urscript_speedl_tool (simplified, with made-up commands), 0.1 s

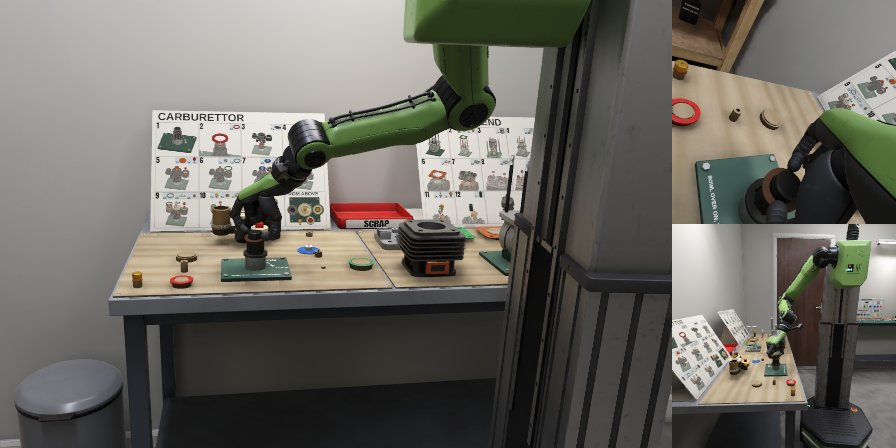R -139 348 1112, -2 100 3, -84 -3 55, 20, tips 19 24 109, 16 73 108, 6 45 63, -10 43 56. Base. Camera 414, 1 27 96, 100 -4 0

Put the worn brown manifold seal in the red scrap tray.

speedl(in_tool([0.001, 0.000, -0.004, 0.00, 0.00, 0.00]), a=5)
rq_move(242)
set_thumb([0.000, 0.000, 0.000])
set_index([0.000, 0.000, 0.000])
set_middle([0.000, 0.000, 0.000])
set_ring([0.000, 0.000, 0.000])
set_base([0.000, 0.000, 0.00])
